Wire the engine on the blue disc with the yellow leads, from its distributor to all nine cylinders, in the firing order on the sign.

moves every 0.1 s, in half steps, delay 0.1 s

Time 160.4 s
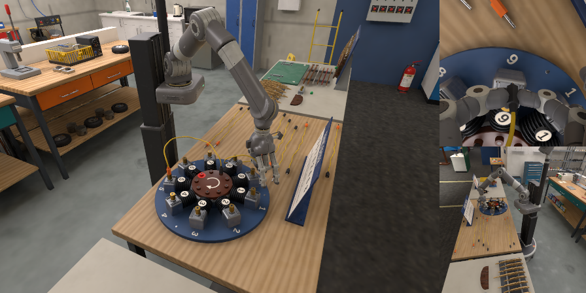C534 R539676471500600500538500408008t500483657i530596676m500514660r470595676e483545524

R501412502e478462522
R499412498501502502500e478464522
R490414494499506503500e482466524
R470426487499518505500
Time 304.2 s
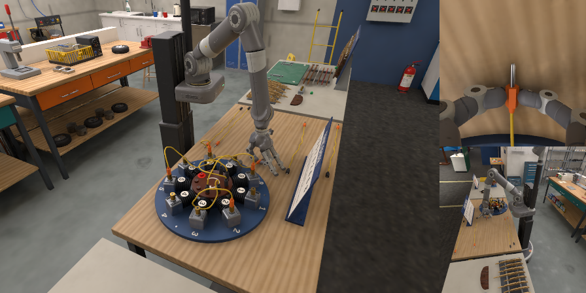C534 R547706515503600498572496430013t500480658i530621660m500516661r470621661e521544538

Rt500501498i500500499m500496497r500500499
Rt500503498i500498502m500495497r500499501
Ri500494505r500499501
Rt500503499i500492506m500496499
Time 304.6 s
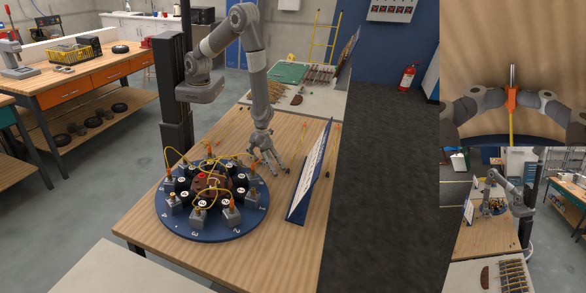C534 R547707515503600498572496430012t500480657i530621661m500515659r470618663e521544538

Ri500497503r500499500
Rr500499501
Rt500503499i500504497
Rr500497502
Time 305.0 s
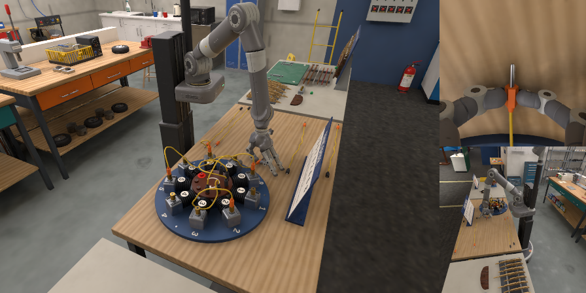C534 R547706515503600498572496430011t500481657i530615666m500514660r470618663e521544538

Rt500503499r500499501
R500496500
R500486500
R500452500t500503499m500496499
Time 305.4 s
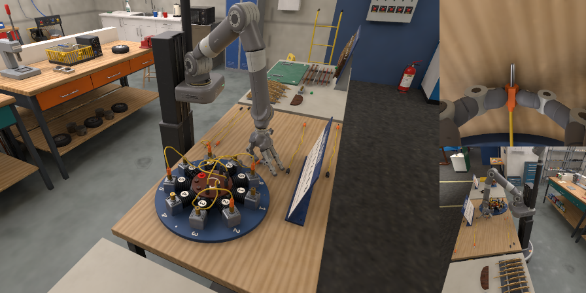C534 R547705515503600498572496430008t500482657i530615665m500513659r470616665e520543539

R499418498t500503499i500501499m500496499
R499398498i500500499m500495498r500499500
R497394500500502500500t500504498i500499501m500494497r500498501
R491396492501510502500t500505498i500499500m500493497r500497502
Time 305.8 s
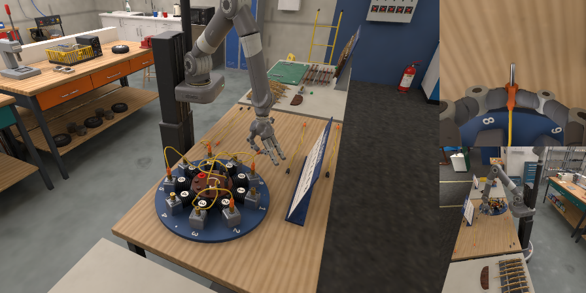C534 R546685515503600497571496430008t500482658i530612668m500513660r470614665e510528548

R480400483501518502500i500500499m500492496r500492505
R466408470503530500500t500506497i500499500m500491495
R453416460503540500500i500501500m500490495r500492505
R443428450501550502500i500502499r500492505
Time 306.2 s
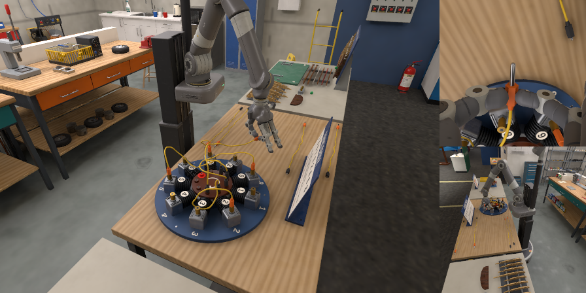C534 R539664509503600497555496416007t500482658i530606671m500513660r470607670e497518558

R437438445501558502500r500492505
R433446440501560502500
R431450437501562502500
R429454438501564502500e473494497
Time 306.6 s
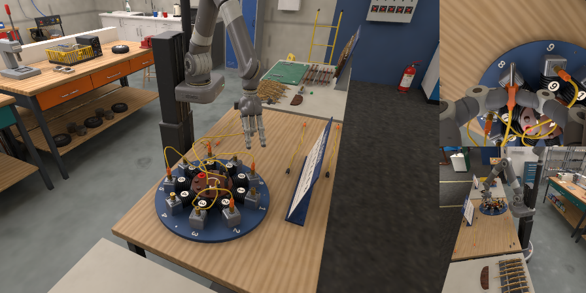C534 R524651496501600497511497401007t500482658i530609670m500513660r470599675e491515562

R429456438501562502500e476496495
R428462439501562502500
R428468439500564500500
R427476437500564500500
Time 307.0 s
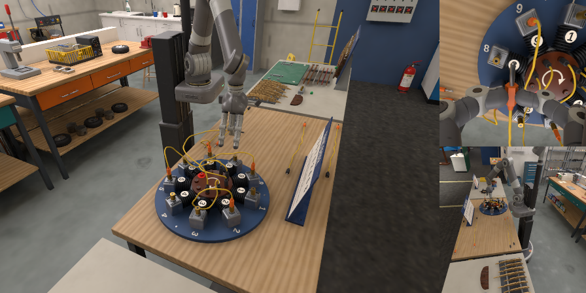C534 R508642482500600498463498407007t500482658i530609670m500513660r470599675e487514560

R427484437501564502500
R429494438501564502500
R429502438500564500500
R428510439500564500500
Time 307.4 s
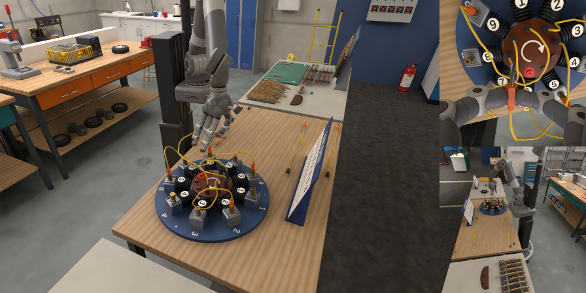C534 R492641468499600500422499437007t500482658i530609670m500513660r470599675e487518552

R428516439500564500500
R429526438500564500500
R428534439498564501500
R429542441497564500500
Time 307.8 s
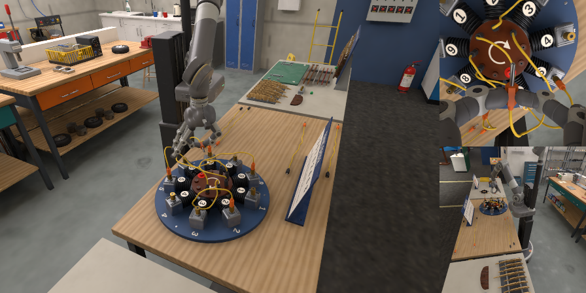C534 R476646455499600501402499482007t500482658i530609670m500513660r470599675e489527538

R429546441497562500500
R431550439500562500500
R432554441500562500500
R433556443497562500500
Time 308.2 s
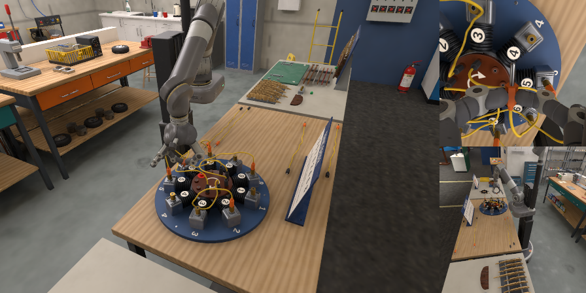C534 R461657441500600502405499531007t500482658i530609670m500513660r470599675e487540522

R437558445497560500500e479566444
R446564453497554500500
R457570462498548501500
R479564478498534501500
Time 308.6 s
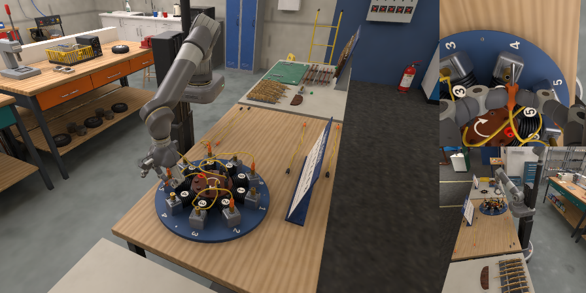C534 R448671431501600502426499568007t500482658i530609670m500513660r470599675e483557510

R498552494496518501500
R504528502496506501500
hold
R503500500
